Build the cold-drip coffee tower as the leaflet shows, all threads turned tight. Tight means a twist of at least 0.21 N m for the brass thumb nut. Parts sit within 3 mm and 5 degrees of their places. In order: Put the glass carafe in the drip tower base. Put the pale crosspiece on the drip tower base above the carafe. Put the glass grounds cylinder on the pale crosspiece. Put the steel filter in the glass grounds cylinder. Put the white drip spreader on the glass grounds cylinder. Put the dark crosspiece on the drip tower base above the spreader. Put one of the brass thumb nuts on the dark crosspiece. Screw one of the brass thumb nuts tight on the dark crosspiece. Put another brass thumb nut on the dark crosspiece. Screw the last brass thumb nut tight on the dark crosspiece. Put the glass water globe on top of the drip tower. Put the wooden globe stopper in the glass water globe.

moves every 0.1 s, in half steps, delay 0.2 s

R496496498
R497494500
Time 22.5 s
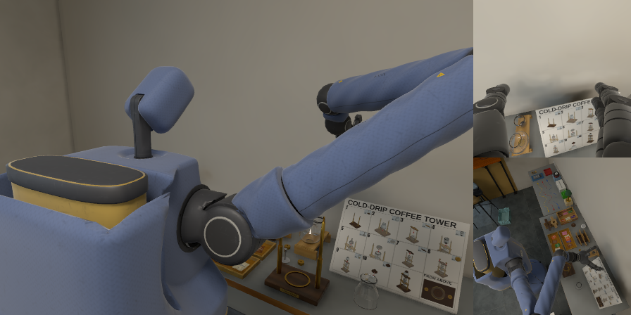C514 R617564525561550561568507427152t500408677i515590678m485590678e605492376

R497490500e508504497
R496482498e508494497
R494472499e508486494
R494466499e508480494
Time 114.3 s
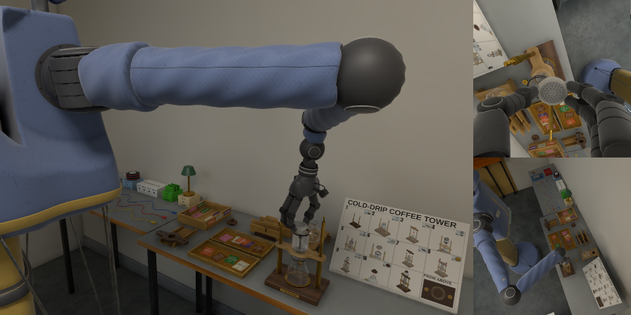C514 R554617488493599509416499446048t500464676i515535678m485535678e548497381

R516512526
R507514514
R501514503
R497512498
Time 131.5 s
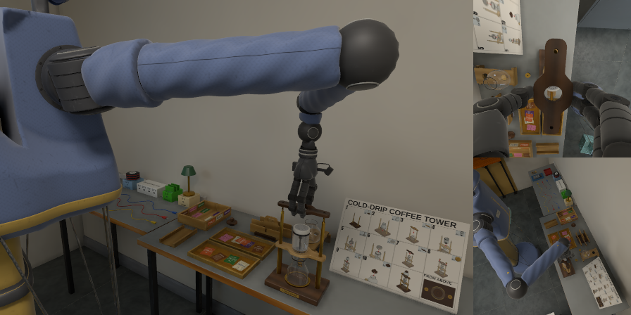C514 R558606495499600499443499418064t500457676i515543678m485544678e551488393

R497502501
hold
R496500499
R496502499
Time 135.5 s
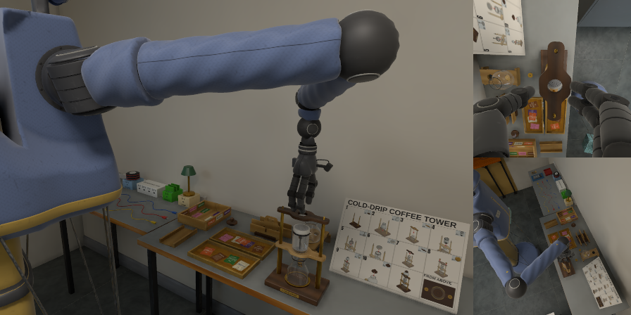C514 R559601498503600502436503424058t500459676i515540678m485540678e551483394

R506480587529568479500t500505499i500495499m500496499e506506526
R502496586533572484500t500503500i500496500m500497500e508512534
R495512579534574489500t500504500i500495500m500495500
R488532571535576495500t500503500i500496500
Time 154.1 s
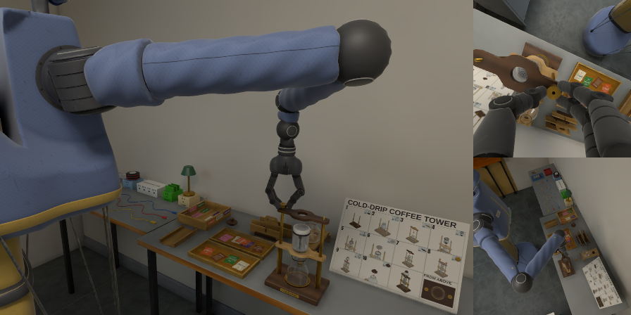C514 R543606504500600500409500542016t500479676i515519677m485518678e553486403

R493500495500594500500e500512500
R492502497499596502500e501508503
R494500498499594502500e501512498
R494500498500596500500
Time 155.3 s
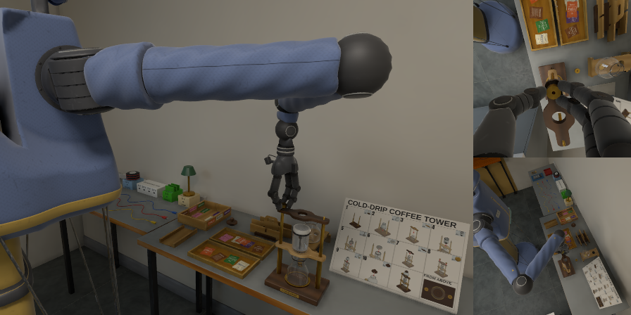C514 R542606504501600500584499554018t500479677i515520678m485519678e553492402

R496500499500506500500t500496500i500505500m500506500
Rt500490499i500511500m500512500
Ri500509500m500510500
Rt500494500
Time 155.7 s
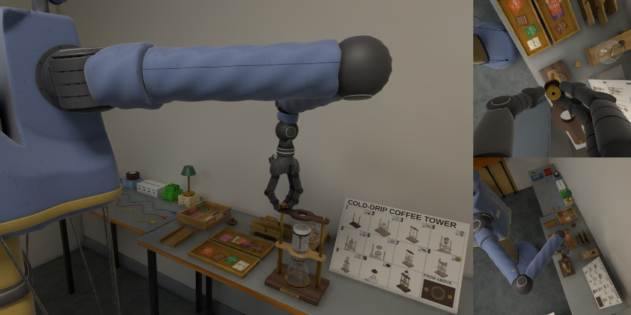C514 R542607504500600500590500544034t500471676i515528678m485527678e553493402

hold
R497496501500484500500
R497496501500448500500e499494494
R498494499498418499500
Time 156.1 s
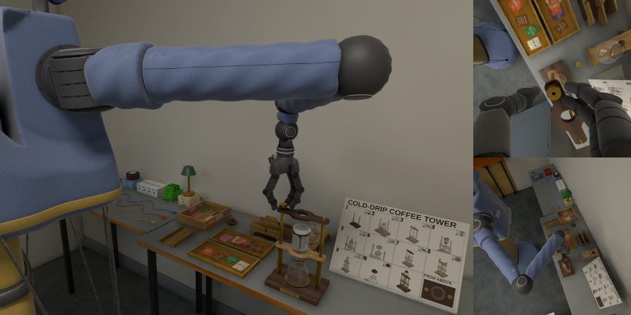C514 R542607504500600500587500548042t500467677i515531678m485532678e553493402

R498494499498408499500
R498494499498406499500e500492500
R498496499500406500500
R500494500500408500500
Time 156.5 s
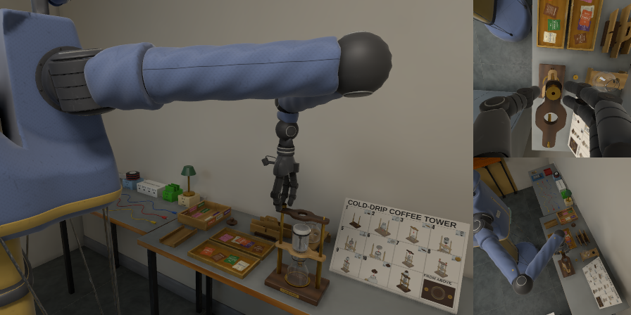C514 R542606504500600500538500592042t500467677i515531678m485532678e553491402

R498496499498408499500e499490497
R497494501498406499500
R497496501498406499500
R499496502500406500500e499492502
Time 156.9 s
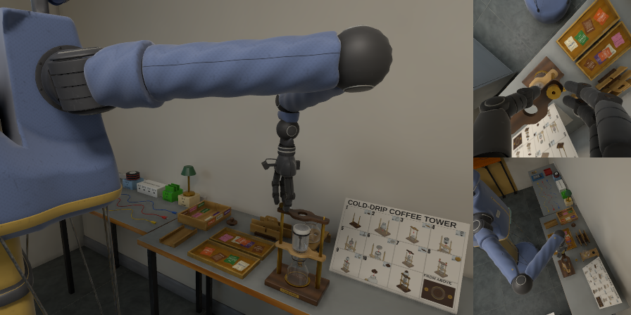C514 R543606504500600500468500595042t500467677i515531678m485532678e553488403

R499496502500406500500
R497494501500406500500
R497494501499406497500e499492502
R498496503499408497500
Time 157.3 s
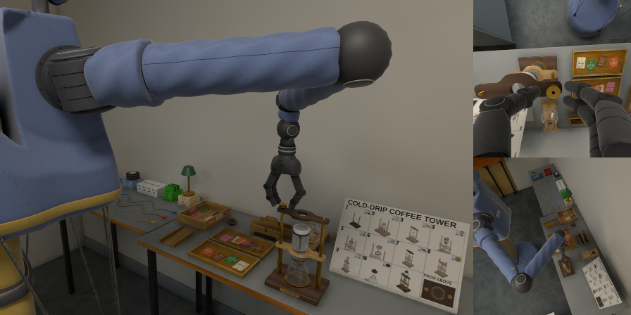C514 R543606504500600500409500541042t500467677i515531678m485532678e553487403

R496496502500408500500
R496498502500406500500e499492502
R496498502498406499500
R496496502498406499500
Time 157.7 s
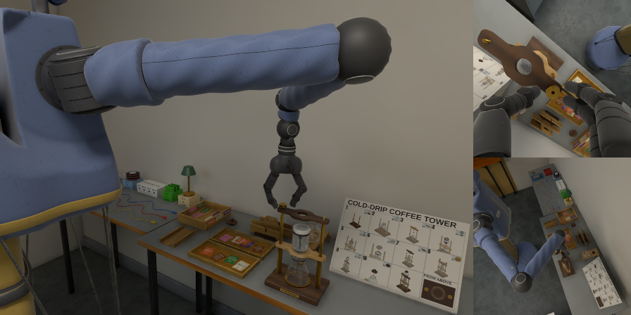C514 R543606505500600500402500481042t500467677i515531678m485532678e553484404

R496496502500408500500e498490499
R496496499501406498500
R494496501501406498500
R494496501498406499500e501492503
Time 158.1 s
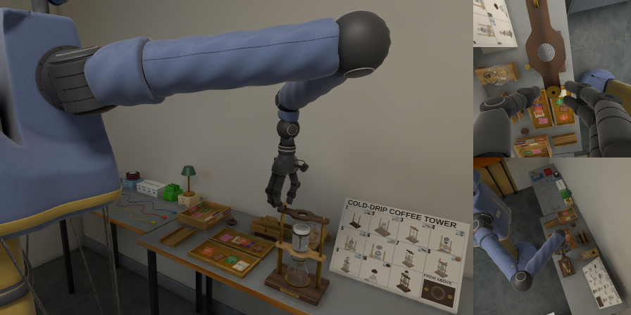C514 R543606505500600500440500420042t500467677i515531678m485532678e552481405

R496498499498406499500
R494498501498406499500
R496498499500408500500t500504500i500497500m500496500e498492503
R496496499500406500500t500505500i500496500
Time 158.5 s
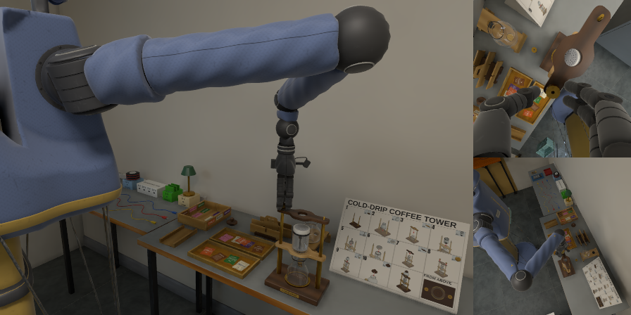C514 R542606505500600500507500400042t500467677i515531678m485532678e552480406

R494498498500406500500t500505500m500496500
R494498498498406499500t500505500i500496500m500496500e499492502
R496498499498406499500i500496500m500496500
R496498499500408500500t500501500i500500501m500500501e498490503
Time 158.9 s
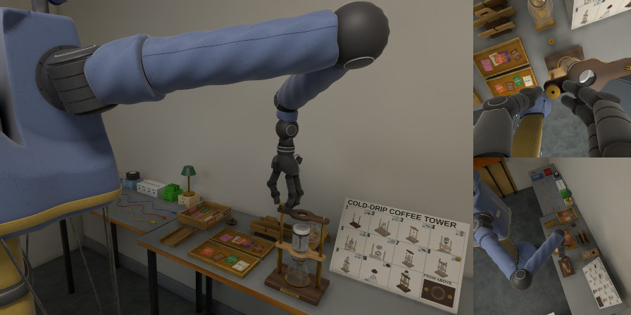C514 R542606505500600500572500430032t500473677i515528678m485527678e552477407

R496498499500406500500t500503499i500498500m500498500
R497498498500414500500t500501500i500498500m500498500
R497500498500450500500t500503499m500497499
Rt500506499i500496499m500495499
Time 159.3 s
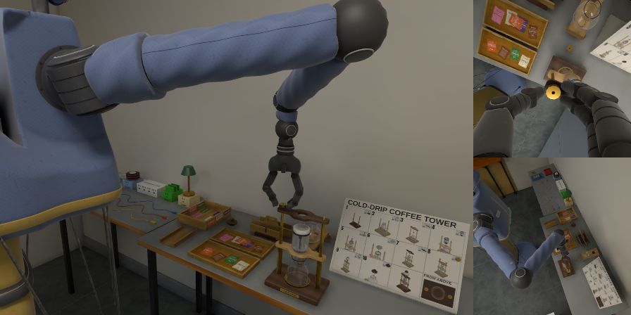C514 R542606505500600500600500493027t500476676i515525678m485525678e552474408

Rt500499500i500499500m500499500
hold
Rt500498501i500496501m500497501
Rm500496500
Rt500499500i500495500m500495500
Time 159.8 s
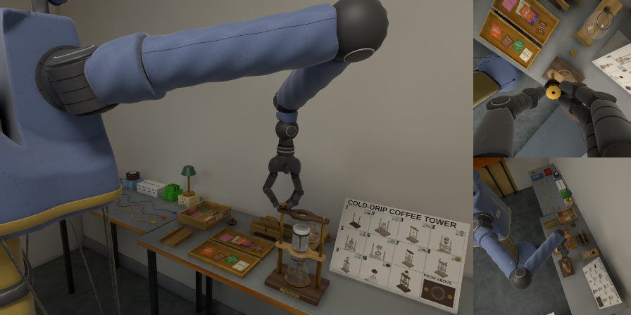C514 R542606504500600500600500499025t500476676i515523678m485523678e552474408

Ri500498500m500495500
Rt500501500m500499500
Rt500505499i500496499m500498499
Rt500510497i500492497m500494497
Rt500514495i500488496m500490496
R497496501500508500500i500488495m500490496
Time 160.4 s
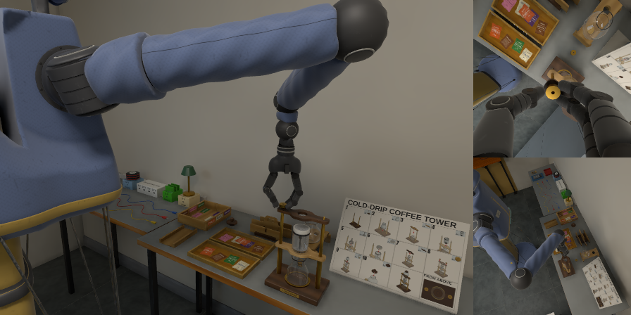C514 R542606504500600500600500499019t500477676i515519679m485518678e552474407

R497496501500544500500t500513496i500488496m500490497e501506498
R496496502501578498500
R496496502501590498500t500513495e501510498
R499496502500594500500m500490496
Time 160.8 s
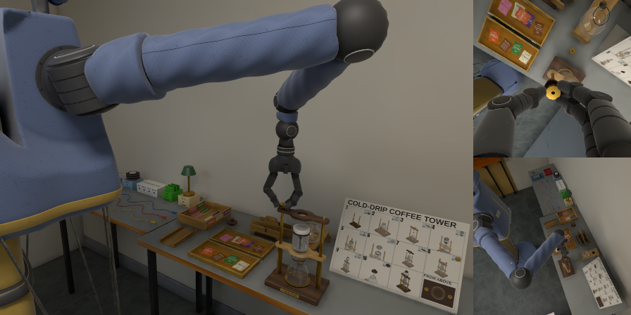C514 R542606505500600500597500476016t500479676i515518678m485517678e552475407

R499496502500594500500
R499496502502594501500
R499496502502594501500e502516494
R500496500500594500500
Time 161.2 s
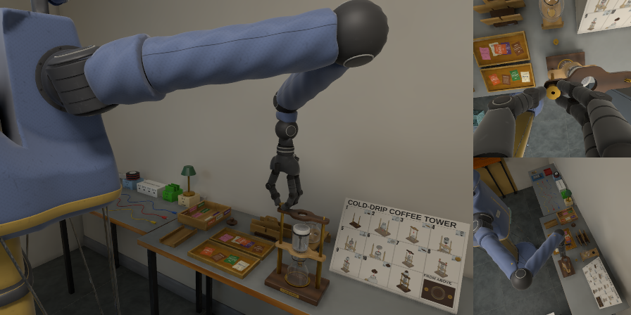C514 R542606505500600500557500418016t500479676i515518678m485517678e552479406

R500496500500592500500e501512498
R498496499501592498500
R498496499501594498500e501514496
R498496499502594501500
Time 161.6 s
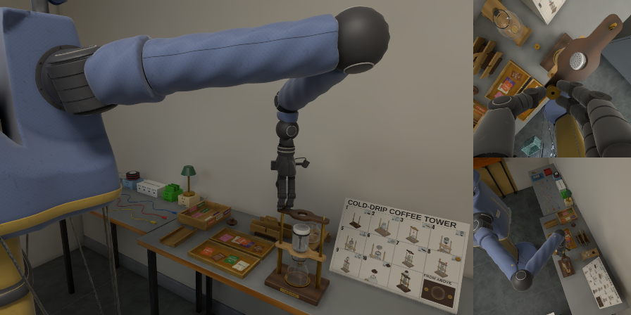C514 R542606505500600500489500401016t500479676i515517678m485517677e553481406

R498496499502592501500e500514493
R498496499500592500500
R498496499500594500500
R498496499500594500500e501510491
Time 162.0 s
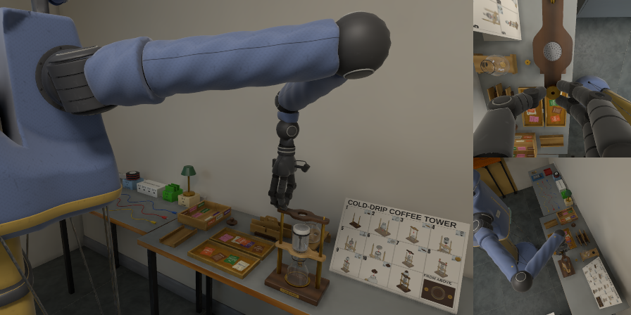C514 R543606505500600500426500433016t500479676i515517678m485517677e553483405

R498496496500594500500
R497496498500592500500
R497498498500594500500e501510491
R497496498500594500500
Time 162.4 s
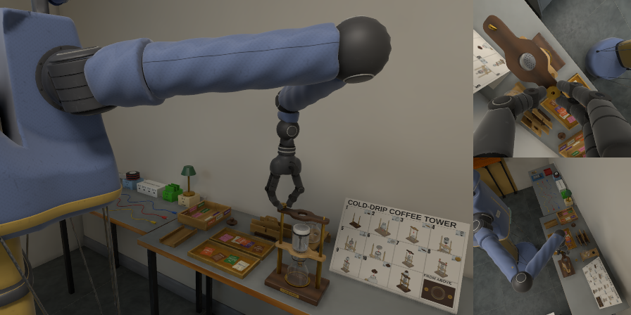C514 R543606505500600500400500499016t500479676i515517678m485517677e553486404

R495496497500594500500
R495498497500594500500e501512496
R495496497500594500500
R494496498500594500500e501510496
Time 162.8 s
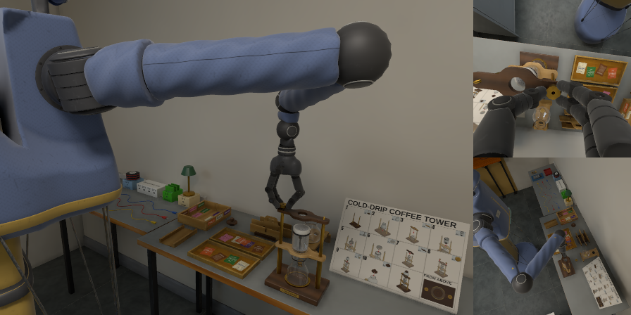C514 R543606504500600500424500565016t500479676i515518678m485517677e553488403

R494498498501594498500
R494496498501592498500e500510493
R494496498502594501500
R496498499502594501500e499510497
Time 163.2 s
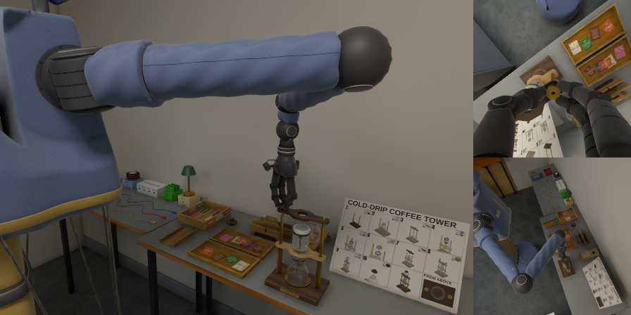C514 R543607504501600500486500599016t500479676i515518678m485517677e553490402

R496496499500592500500
R494496501500594500500t500508497i500492497m500493498
R494498501502596501500t500502499i500498499m500498499e499512497
R494498501502590501500t500499500i500501500m500501500
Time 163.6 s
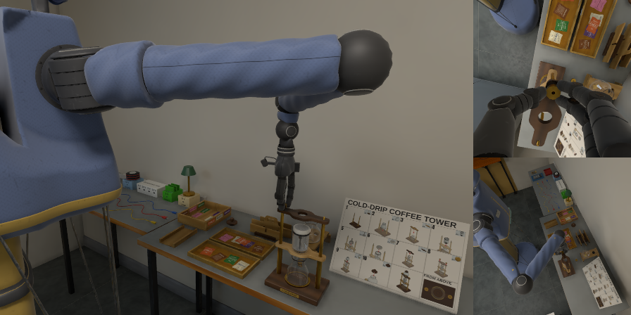C514 R542606504500600500555500584016t500479676i515518678m485517677e553492402

R494496501500556500500t500498500i500502500m500503500
R496496499500520500500t500497500i500503500m500503500
Rt500495500i500507500m500506500
R497498501t500491501i500513500m500512500
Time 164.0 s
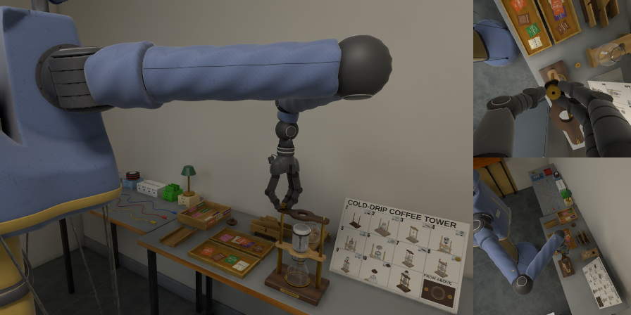C514 R542606504500600500590500544020t500477676i515520678m485520678e553493402

Rm500510500
Ri500506499
Ri500501500
R494496501t500499500
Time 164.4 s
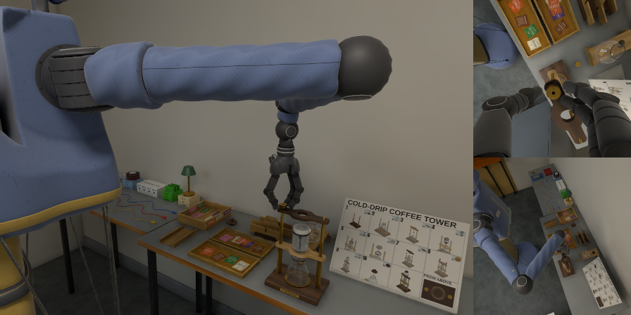C514 R542607504500600500590500544040t500469677i515532678m485530678e553493402

hold
hold
R497498501
hold
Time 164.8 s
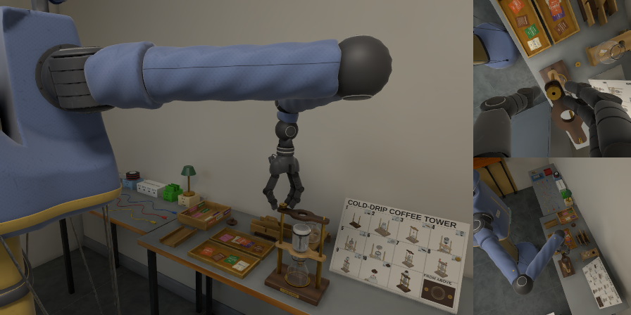C514 R542607504500600500590500544042t500467677i515532678m485532678e553493402

R497496501500482500500
R498496499498444499500e499492497
R498496499498416499500
R498494499498408499500
R498492499500406500500e499492494
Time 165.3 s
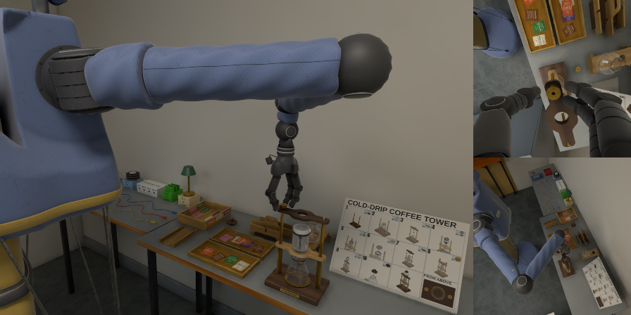C514 R542607504500600500567500574042t500467677i515532678m485532678e553492403

R498494499500406500500e499488494
R498496499498408499500
R497496501498406499500
R499496502500406500500e498490499
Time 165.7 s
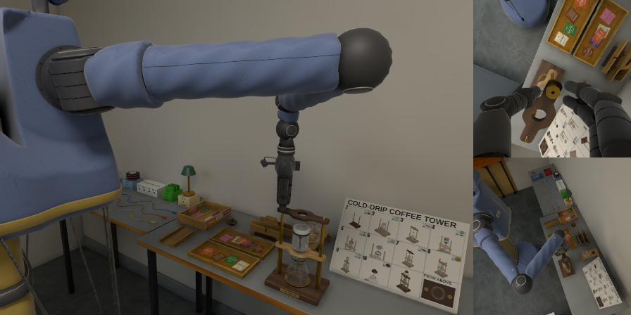C514 R542606504500600500502500600042t500467677i515532678m485532678e553489403

R500496500500406500500
R497494501498408499500
R497496501498406499500
R498498503500406500500e500492500
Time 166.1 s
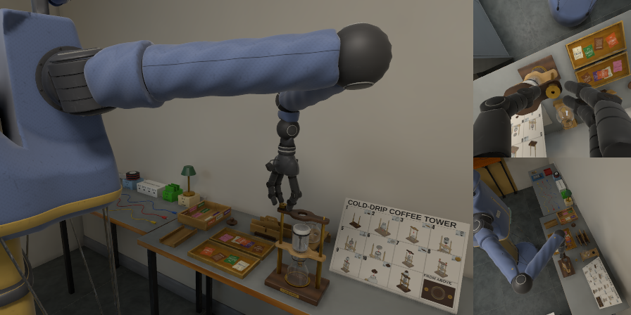C514 R543606504500600500435500576042t500467677i515532678m485532678e553487403

R497498501500408500500
R497496501499408497500
R496496502499406497500e499492504
R496496502500406500500
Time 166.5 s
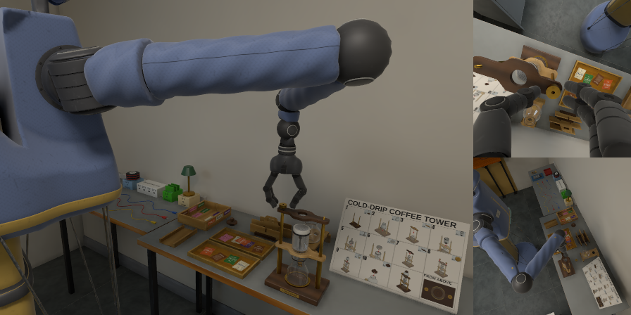C514 R543606504500600500401500515042t500467677i515532678m485532678e553486404

R495496504500408500500e499492502
R496498502498406499500
R496496502498408499500
R496496502500408500500e499492502
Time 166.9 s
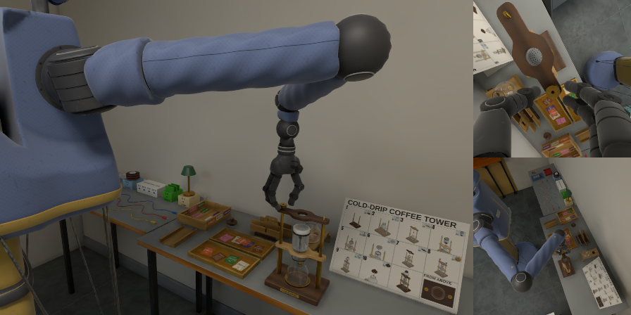C514 R543606505500600500416500445042t500467677i515532678m485532678e553483405

R496496499500406500500
R496496499500406500500
R494498501498408499500e500492500
R494498501499406497500
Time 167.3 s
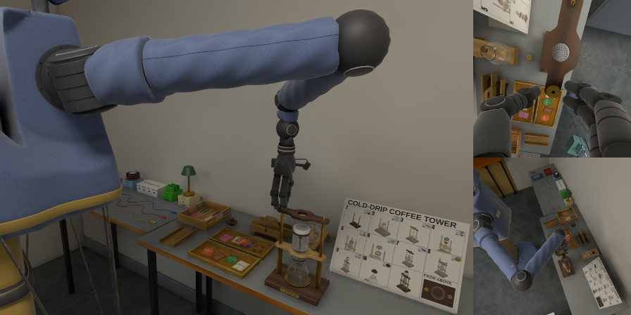C514 R542606505500600500473500404042t500467677i515532678m485532678e553481406

R496496499500406500500t500505500i500494500m500495500e497486501
R496498499500406500500
R496498499498406499500t500505500i500494500
R494498498498408499500t500504500i500496500m500495500e500494500
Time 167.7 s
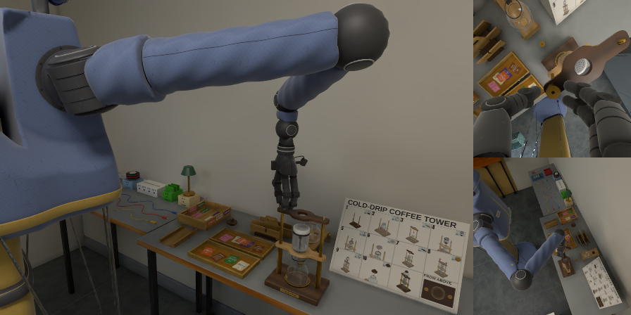C514 R542606505500600500544500410035t500471677i515528678m485528678e552478407

R496498499500406500500t500503499i500497499m500498500
R496500499500406500500t500502500i500498500m500498500e498490503
R497500498498406499500t500504499i500496499m500498499
R497496498498418499500t500500501i500499500m500499500
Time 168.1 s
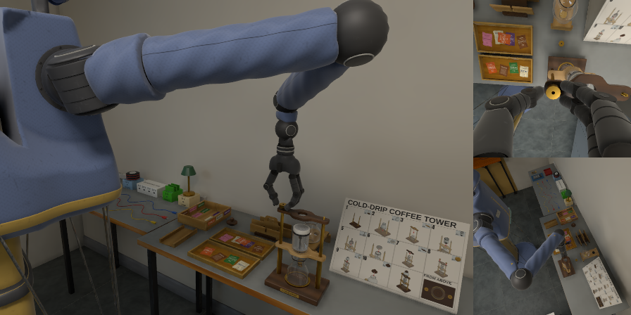C514 R542606505500600500592500461027t500475676i515524678m485525678e552475408

R496498499500454500500
R496498499t500499500i500501500
hold
Rm500499500
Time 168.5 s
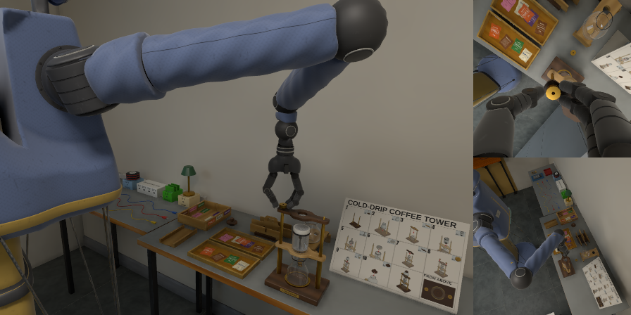C514 R542607505500600500600500499026t500475677i515522678m485524678e552474408

hold
R496496499
Rt500504500i500496500m500496500
hold
Rt500504500i500496500m500496500
Rt500499500i500501500m500496500
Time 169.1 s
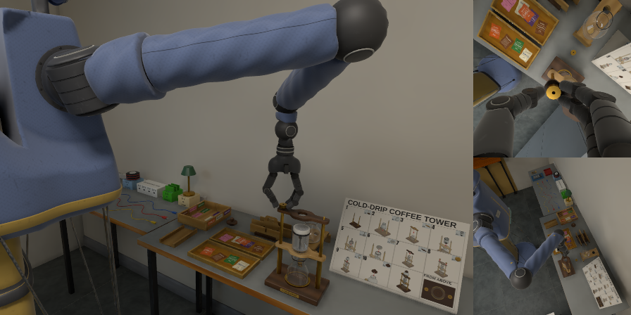C514 R542606504500600500600500498021t500478676i515521678m485521678e552474408

Rm500496500
Rt500502500i500498500m500499500
R496498499t500508497i500493498m500496498
Rt500511496i500491497m500494497
R496498499500512500500t500509497i500493498
R497496501500548500500t500509497i500492498m500493498e501506498
R497496501500580500500
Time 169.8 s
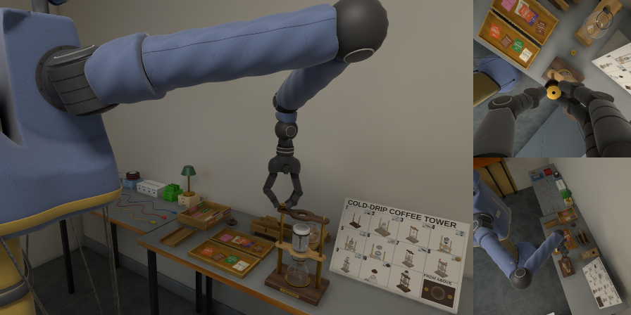C514 R542607504500600500600500495017t500480676i515520678m485518677e552475408

R497498501500590500500t500510496i500492497
R497498501500592500500t500512496i500491497m500492497e502514497
R497496501502594501500t500513495i500490496m500492497
R497496501502594501500t500514495m500491497
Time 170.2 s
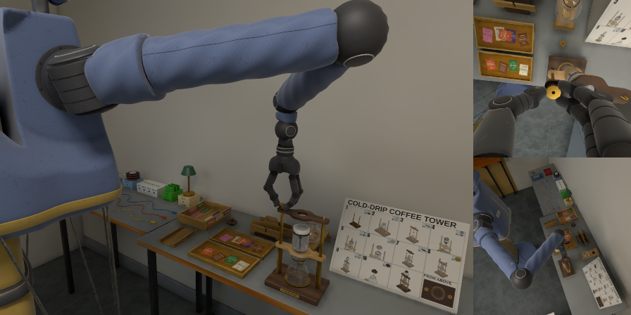C514 R542607505500600500576500435016t500479676i515519678m485518677e552477407

R498498499500594500500e502516497
R498498499500594500500
R498496499500592500500e501510496
R498496499500592500500
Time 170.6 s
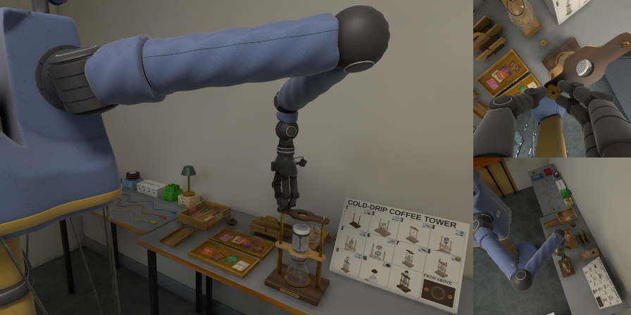C514 R542607505500600500513500401016t500479676i515519677m485517677e553480406

R498498499500594500500
R499498497500596500500e502514494
R498496496500594500500
R498498496500592500500
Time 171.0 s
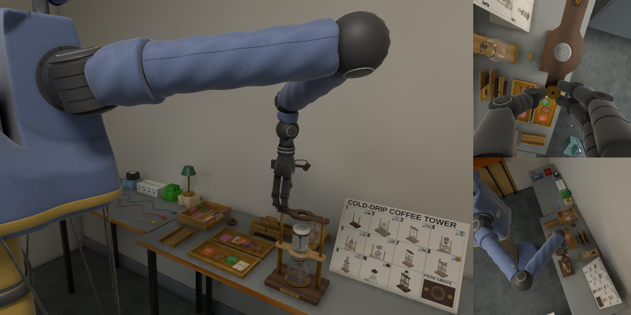C514 R543607505500600500444500417016t500479676i515519677m485517677e553482405

R498498496500594500500e501514496
R498498496500594500500
R497498498500594500500e501510496
R495498497500592500500
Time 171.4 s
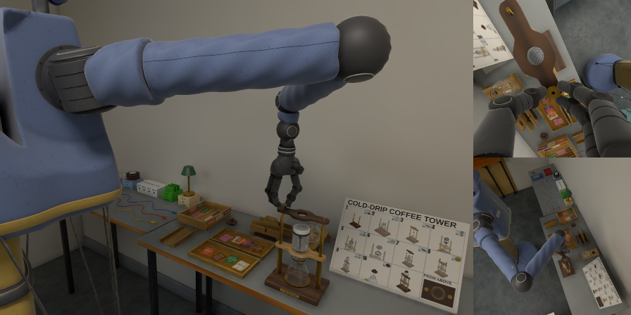C514 R543607505500600500403500474016t500479676i515519677m485517677e553485404

R495498497500594500500
R495496497500594500500e501512496
R495498497500592500500
R492498497500594500500e501510496
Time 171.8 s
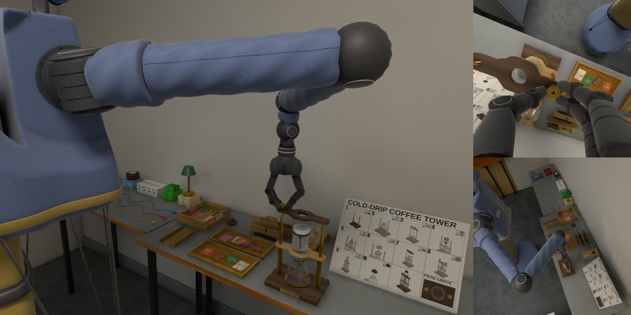C514 R543607504500600500410500544016t500479676i515519677m485517677e553487403

R492498497500592500500e501510496
R494498498500592500500e501510496
R494498498502594501500
R492498497502594501500
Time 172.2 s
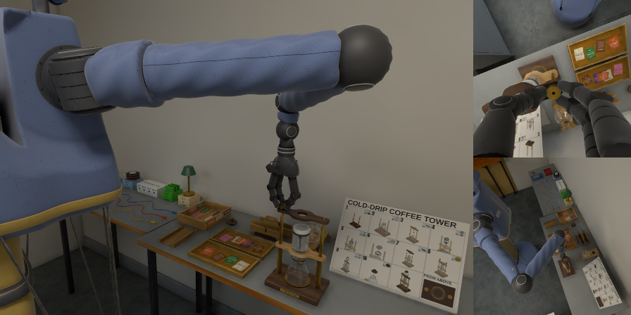C514 R543607504501600500462500592016t500480676i515519677m485518678e553489403

R493498500500592500500e501510498
R493498500500594500500
R492498502500594500500e501510498
R494498501502592501500t500508497i500494498m500494498
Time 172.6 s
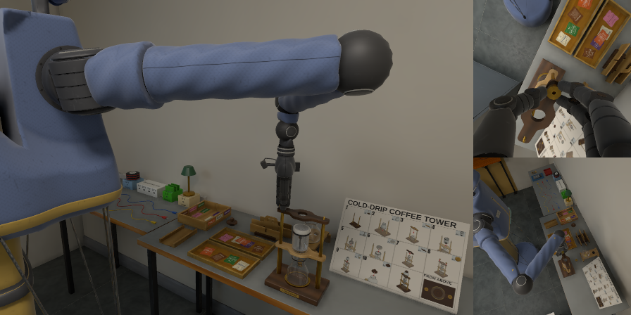C514 R542607504501600500533500594016t500480676i515519677m485518678e553491402

R494498501502592501500t500501500i500499500m500499500e499510497
R494498501500588500500t500499500i500501500m500501500
R496498502500554500500t500497500i500502500m500502500
Rt500496500i500503500m500503500
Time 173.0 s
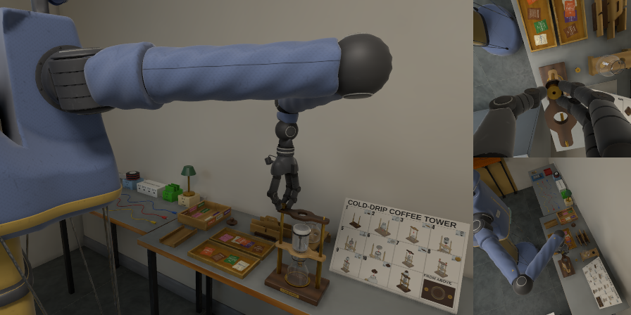C514 R542607504501600500586500551018t500479676i515521678m485520678e553492402

Rt500493500i500506500m500507500
Rt500490500i500511500m500512500
Ri500508500m500509500
R496496499500484500500
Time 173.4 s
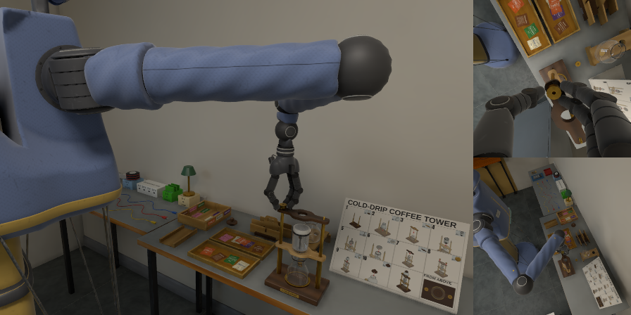C514 R542607504500600500590500544032t500472676i515527678m485526678e553493402

R496496499500448500500i500501500e499494494
R498494499500418500500
R498494499498408499500
R498496499498408499500e500494500
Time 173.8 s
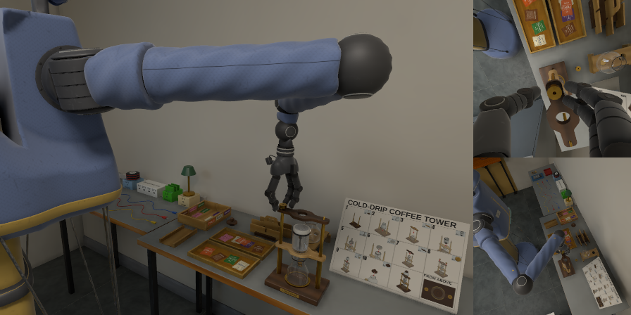C514 R542607504500600500568500573042t500467676i515532678m485532678e553492402

R497496501500406500500
R500494500500406500500e499492494
R498494499498406499500
R497494501498406499500
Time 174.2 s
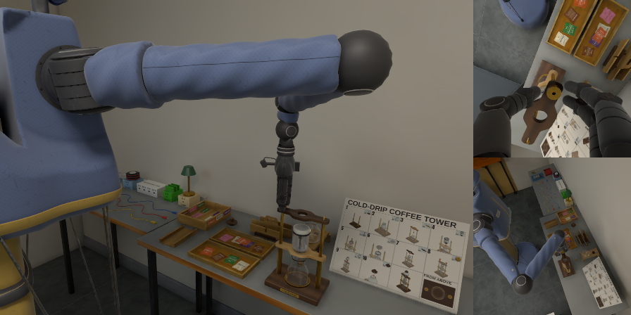C514 R542606504500600500504500600042t500467676i515532678m485532678e553490402

R497496501500406500500e498490499
R499496502500408500500
R499494502498408499500
R497498501498408499500e501494503
